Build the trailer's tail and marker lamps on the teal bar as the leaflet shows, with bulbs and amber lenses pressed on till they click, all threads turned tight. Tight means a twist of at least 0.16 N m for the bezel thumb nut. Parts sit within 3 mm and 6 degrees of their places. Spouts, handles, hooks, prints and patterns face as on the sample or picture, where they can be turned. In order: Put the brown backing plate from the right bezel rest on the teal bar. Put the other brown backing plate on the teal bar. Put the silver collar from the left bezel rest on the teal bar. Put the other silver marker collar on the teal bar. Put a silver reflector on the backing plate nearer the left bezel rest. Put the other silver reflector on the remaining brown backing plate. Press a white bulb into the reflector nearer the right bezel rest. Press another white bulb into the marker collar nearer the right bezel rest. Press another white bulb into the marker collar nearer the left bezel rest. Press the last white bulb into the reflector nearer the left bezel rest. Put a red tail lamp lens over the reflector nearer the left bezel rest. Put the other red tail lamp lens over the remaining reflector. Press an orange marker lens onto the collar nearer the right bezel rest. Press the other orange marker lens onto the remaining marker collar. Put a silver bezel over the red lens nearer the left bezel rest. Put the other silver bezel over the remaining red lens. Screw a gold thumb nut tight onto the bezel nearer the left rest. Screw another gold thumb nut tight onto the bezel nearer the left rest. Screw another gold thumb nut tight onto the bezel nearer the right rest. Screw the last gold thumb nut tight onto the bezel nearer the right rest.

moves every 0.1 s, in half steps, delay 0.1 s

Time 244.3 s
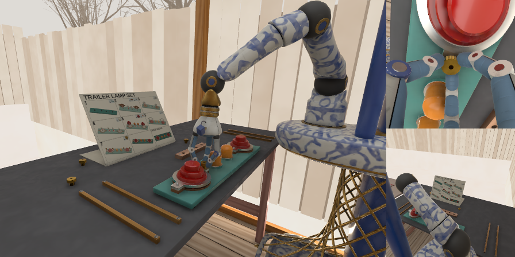C514 R512565406494599491450505587018t500483647i516508647m487510645e583458408

R500502500493622489500t500510495i483493491m508491495e513522471
R500502502493622489500
R500502502493622489500i483495491
R500502502493622489500e511524475
R500502502493618491500i482497492m506490496
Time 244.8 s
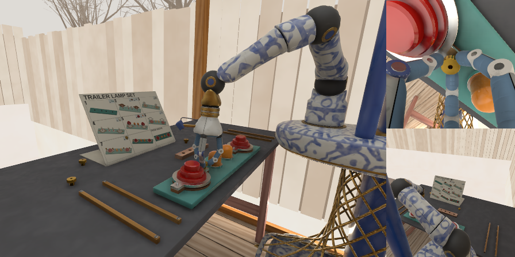C514 R512565405495599491556511582019t500482647i517506646m488510645e586464401

R500500500500500500500
Ri482500493m506488496
hold
Rt501511495m510489494
hold
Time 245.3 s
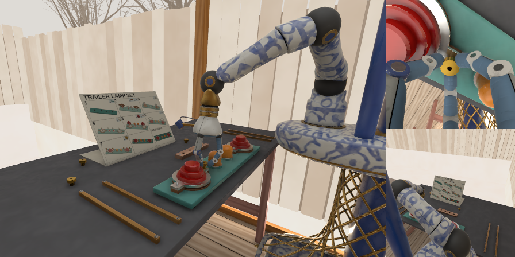C514 R511565405495599491556511582018t500482647i515506646m485509646e586463402

hold
R504500500500508500500t501518491i477494487m518485488
R504500500500524498500t501523487i471490481m524482482
R504502500498534498500t501524487
R504500500498536498500t501523487i471492481m524481482
R504500500498536496500t501523487i470493481m523480483e505510490
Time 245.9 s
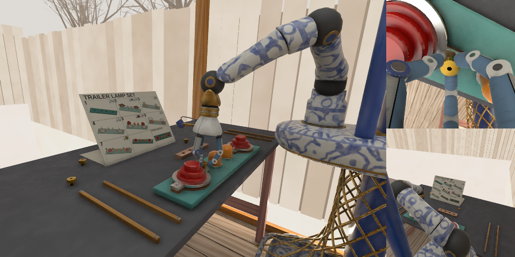C514 R511566405494599491570511570017t500483646i515504645m487510645e586464401

R504500500498538496500
R504500500496538496500t501523487i468496480m520478483
R504500500496538496500
R504500500498532498500t501523487i466499480m518475483
R504500500500522498500
